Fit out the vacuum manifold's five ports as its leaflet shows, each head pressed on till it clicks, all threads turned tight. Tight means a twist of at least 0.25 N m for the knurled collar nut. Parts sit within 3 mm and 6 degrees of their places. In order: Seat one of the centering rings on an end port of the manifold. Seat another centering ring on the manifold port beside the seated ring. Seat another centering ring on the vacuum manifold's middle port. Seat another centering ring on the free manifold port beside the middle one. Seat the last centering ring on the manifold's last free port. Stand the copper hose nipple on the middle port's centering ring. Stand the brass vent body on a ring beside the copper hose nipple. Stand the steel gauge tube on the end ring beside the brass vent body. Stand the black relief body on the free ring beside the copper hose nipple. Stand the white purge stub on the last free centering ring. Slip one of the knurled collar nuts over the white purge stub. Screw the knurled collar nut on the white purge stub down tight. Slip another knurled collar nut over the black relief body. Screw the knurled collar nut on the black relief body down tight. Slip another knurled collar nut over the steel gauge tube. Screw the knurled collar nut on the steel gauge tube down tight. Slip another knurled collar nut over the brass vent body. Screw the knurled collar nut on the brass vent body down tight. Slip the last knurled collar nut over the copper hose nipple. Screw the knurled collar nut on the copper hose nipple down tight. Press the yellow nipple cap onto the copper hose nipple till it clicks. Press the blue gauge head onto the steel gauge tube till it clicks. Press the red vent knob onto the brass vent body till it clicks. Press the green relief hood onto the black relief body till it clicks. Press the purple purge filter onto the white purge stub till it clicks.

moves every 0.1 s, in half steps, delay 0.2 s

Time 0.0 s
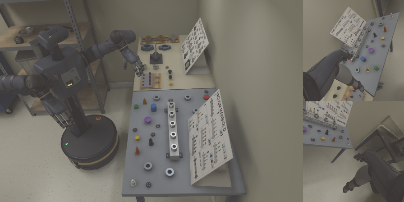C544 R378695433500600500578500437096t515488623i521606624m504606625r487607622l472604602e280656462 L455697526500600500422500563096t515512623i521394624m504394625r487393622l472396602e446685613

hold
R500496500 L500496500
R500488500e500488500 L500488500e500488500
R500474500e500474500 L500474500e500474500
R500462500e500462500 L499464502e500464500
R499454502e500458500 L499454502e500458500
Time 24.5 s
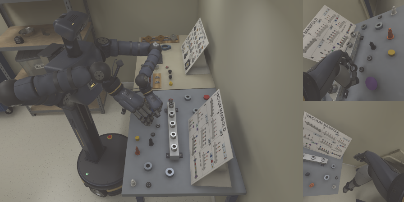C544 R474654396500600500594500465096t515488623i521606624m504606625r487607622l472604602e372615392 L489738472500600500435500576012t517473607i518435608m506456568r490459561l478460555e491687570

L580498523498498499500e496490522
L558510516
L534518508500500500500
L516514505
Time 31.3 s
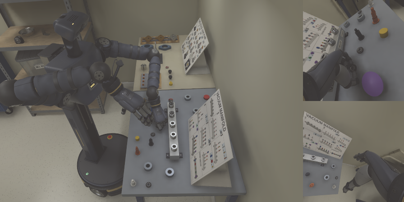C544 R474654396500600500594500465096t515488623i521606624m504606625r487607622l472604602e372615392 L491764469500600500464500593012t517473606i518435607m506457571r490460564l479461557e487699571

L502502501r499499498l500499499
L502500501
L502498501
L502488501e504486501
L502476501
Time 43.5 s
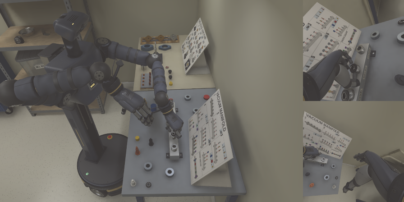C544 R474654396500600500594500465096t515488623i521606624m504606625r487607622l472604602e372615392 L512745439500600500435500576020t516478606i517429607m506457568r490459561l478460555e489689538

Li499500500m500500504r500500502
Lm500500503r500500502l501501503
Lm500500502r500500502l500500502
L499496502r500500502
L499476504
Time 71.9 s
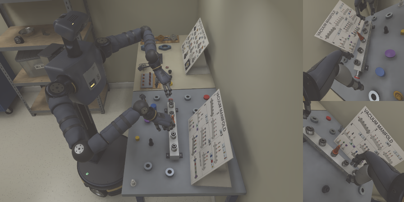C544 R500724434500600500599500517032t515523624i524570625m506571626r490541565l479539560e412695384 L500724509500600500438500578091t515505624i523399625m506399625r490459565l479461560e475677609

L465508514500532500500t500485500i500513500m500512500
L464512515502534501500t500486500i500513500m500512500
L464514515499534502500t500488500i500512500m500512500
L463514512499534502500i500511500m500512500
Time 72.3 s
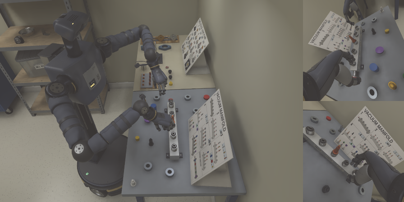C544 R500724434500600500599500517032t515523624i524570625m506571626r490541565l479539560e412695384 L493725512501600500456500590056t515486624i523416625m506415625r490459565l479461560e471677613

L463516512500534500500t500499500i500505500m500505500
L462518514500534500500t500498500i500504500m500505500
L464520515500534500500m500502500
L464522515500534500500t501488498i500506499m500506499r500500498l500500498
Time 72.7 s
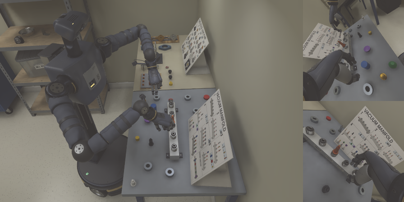C544 R500724434500600500599500517032t515523624i524570625m506571626r490541565l479539560e412695384 L485728515501600500480500598036t515478624i523428625m506426625r490459566l479461560e467677617

L463524512499534502500t500497500i500502500m500502500r500500501l500501500
L463528512500534503500t500502500i500499500
L466532515502534501500
L466538515500534500500
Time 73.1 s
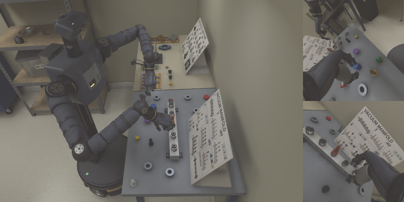C544 R500724434500600500599500517032t515523624i524570625m506571626r490541565l479539560e412695384 L477733518500600499506501600026t516472624i523432625m506431625r490460565l478461559e464678619

L472540511500528500500
L480538507500522500500
L486528505500514500500
hold
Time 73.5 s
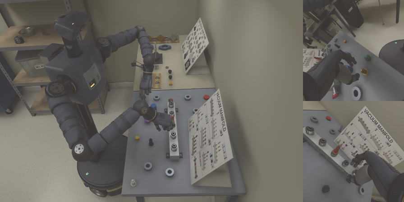C544 R500724434500600500599500517032t515523624i524570625m506571626r490541565l479539560e412695384 L470742521500600500529500596031t515476624i523430625m506430625r490459566l478462559e464680620

L500502500
hold
L500500500
L500510500
L500526500
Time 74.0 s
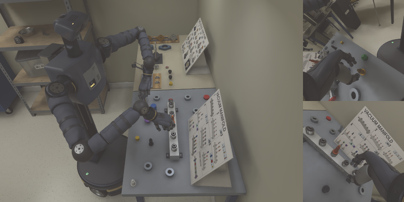C544 R500724434500600500599500517032t515523624i524570625m506571626r490541565l479539560e412695384 L469744521500600500533500595032t515477624i523430625m506430625r490459566l478462559e464682619

L498538499
L497544500e507508490
L499540502
L502530501
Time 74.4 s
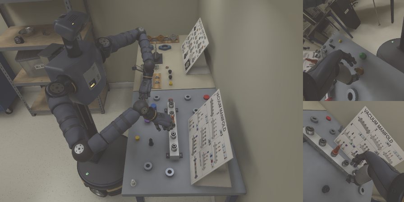C544 R500724434500600500599500517032t515523624i524570625m506571626r490541565l479539560e412695384 L469750521500600500533500595032t515477624i523430625m506430625r490459566l478462559e464684619

L500518500
L500506500
hold
hold
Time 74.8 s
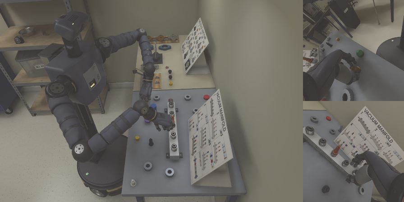C544 R500724434500600500599500517032t515523624i524570625m506571626r490541565l479539560e412695384 L469756521500600500533500595032t515477624i523430625m506430625r490459566l478462559e465685617

Lt500496500i500504500m500505500
hold
Lt500496500i500504500m500505500
Lt500497500i500504500m500505500
Lt500497500i500504500m500505500
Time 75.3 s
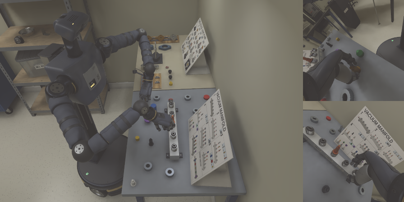C544 R500724434500600500599500517032t515523624i524570625m506571626r490541565l479539560e412695384 L469756521500600500533500595024t515473624i523433625m506435625r490459566l478462559e465685617

Lt499497500i500504500m500505500
Lt499497500i500504500m500505500
Lt500496500i500504500m500501500
Lt500501500i500504500
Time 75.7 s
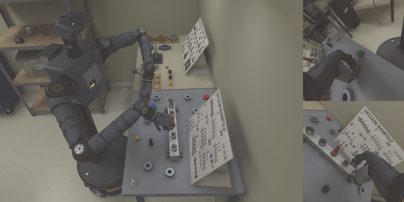C544 R500724434500600500599500517032t515523624i524570625m506571626r490541565l479539560e412695384 L469756521500600500533500595016t515470624i524438625m506440626r490459566l478462559e465685617

Li500505500
Lt500496499i500501500m500503499
Lt501488497i499502499m500506498r500500498l501499498
Lt501487497r500500497
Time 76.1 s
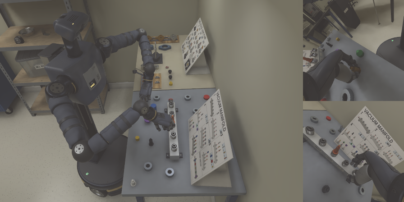C544 R500724434500600500599500517032t515523624i524570625m506571626r490541565l479539560e412695384 L469756521500600500533500595015t515471624i524442626m506440626r490459566l478462559e465685617

Lt501488497i499504498r500500497l501499497
L500492497t501488497i499505498m500507497r500500497
L501476498r500500497l500500498
L510456490t501488496r500500497l500500498
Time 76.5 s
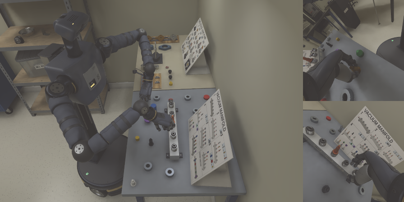C544 R500724434500600500599500517032t515523624i524570625m506571626r490541565l479539560e412695384 L469756521500600500533500595012t515468624i523441625m506441626r490459563l479460557e465685617

L524438475t501487496i499506498r500500497l500500498
L537430460t501486496m499508496r500500497l500499498
L552434451t501484495i499507498m499509496l500499498
L560442443r500499497l500499498
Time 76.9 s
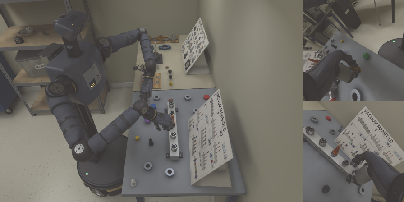C544 R500724434500600500599500517032t515523624i524570625m506571626r490541565l479539560e412695384 L473745517500600499533500595012t516468624i523441625m506441626r490459560l479460554e467683616

L564450438i499507497l500499498
L566458435e551486428
L568464433m500509496r499499499l500499499
L569470432501500498500
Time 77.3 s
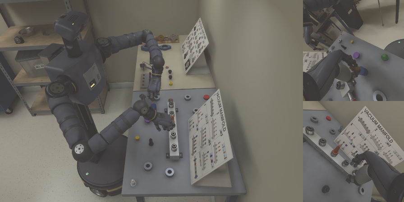C544 R500724434500600500599500517032t515523624i524570625m506571626r490541565l479539560e412695384 L486733505500600500533500595011t516468624i524442625m506441625r490459557l478459552e477682605

L569474432
L569482432
L569490434
L556500445
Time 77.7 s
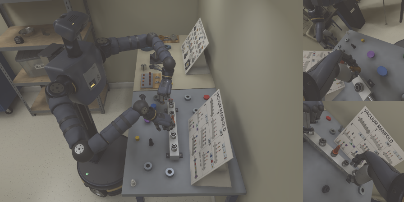C544 R500724434500600500599500517032t515523624i524570625m506571626r490541565l479539560e412695384 L501727490500600500533500594011t516468624i524442625m506441625r490458556l478458551e486680589

L539512462e512502451
L523516480e506500472
hold
R499500502
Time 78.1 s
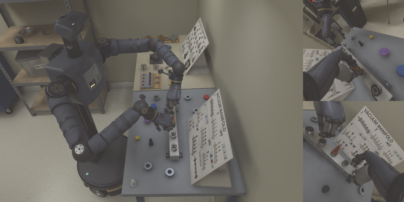C544 R500724434500600500599500517032t515523624i524570625m506571626r490541565l479539560e412695384 L512728479499600501533500594011t516468624i524442625m506441625r490458556l478458551e491681573

hold
hold
L500512500498500499500
L499524502498500496500
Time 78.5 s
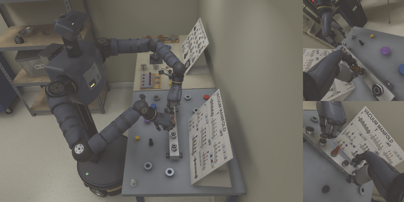C544 R500724434500600500599500517032t515523624i524570625m506571626r490541565l479539560e412695384 L513729479500600500533500595011t516468624i524442625m506441625r490458556l478458551e491681572

L498528503496500495500
L496526502
L499520502
L500514500t500484495r500499500
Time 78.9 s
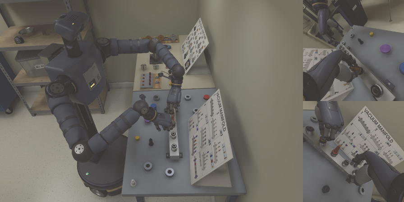C544 R500724434500600500599500517032t515523624i524570625m506571626r490541565l479539560e412695384 L512734479503600498533501594011t516468624i524442625m506441625r490458556l478458551e491683574

hold
hold
L500500500
hold
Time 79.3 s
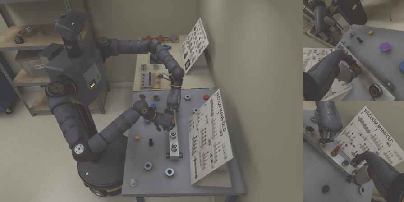C544 R500724434500600500599500517032t515523624i524570625m506571626r490541565l479539560e412695384 L512736479503600498533501594011t515468624i524442625m506441625r490457556l478458551e490685574

Lt500488497i499504499m500507497
Lt500496499i500501500m500503499
Lt500501500i500499500m500499500
Lt500502500i500498500m500498500
Lt500503500i500497500m500497500
Lt500504500i500496500m500496500
Lt500507500i500492500m500491500r500501502l501502502
Lt500505500i500492501r500502506l500501503
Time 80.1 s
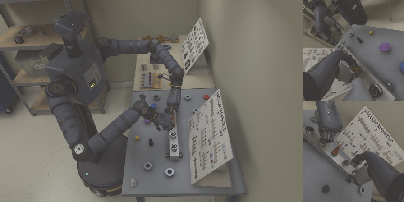C544 R500724434500600500599500517032t515523624i524570625m506571626r490541565l479539560e412695384 L513736479503600498533501594018t515471624i524439625m506438626r490457556l478458551e490685574

Lr500501504l501502506
Ll500501503
Li500499500r500500502l501502503
Ll501501503
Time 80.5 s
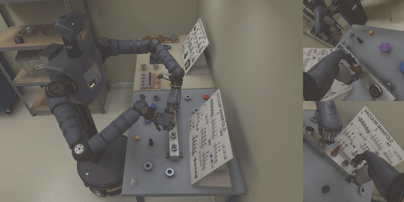C544 R500724434500600500599500517032t515523624i524570625m506571626r490541565l479539560e412695384 L513736479503600498533501594031t515476624i524430626m506430626r490459561l478460555e490685574

Lr500500502
Lr500500502
L500494500r500500502l500500501
L500472500r500500502
L500444500
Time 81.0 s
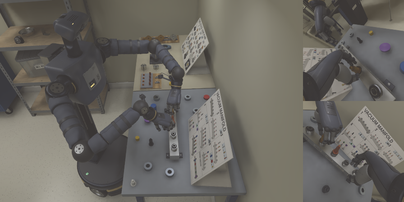C544 R500724434500600500599500517032t515523624i524570625m506571626r490541565l479539560e412695384 L513736479503600498533501594032t515477624i524430626m506430626r490459564l479461559e490685574

L500418500500496500500r500501501e504458505
L502400501500492500500e504448505
L503390502500488500500e503446502
L509390502502486501500e500446500
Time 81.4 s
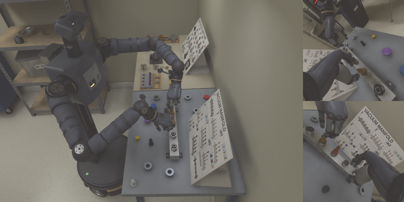C544 R500724434500600500599500517032t515523624i524570625m506571626r490541565l479539560e412695384 L513722479503600498531501595032t515477624i524430626m506430626r490460566l479461559e491679574

L521392506500484503500e500448497
L532396507499482502500e500448490
L553410510500476500500
L572426514502470501500
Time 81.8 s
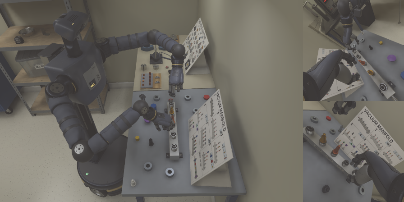C544 R500724434500600500599500517032t515523624i524570625m506571626r490541565l479539560e412695384 L516698480502600498520501598032t515477624i524430626m506430626r490460566l479461559e491668574

L587444518499466502500
L593468520499464502500
L594486521500462500500
L596502519500462500500e502484471
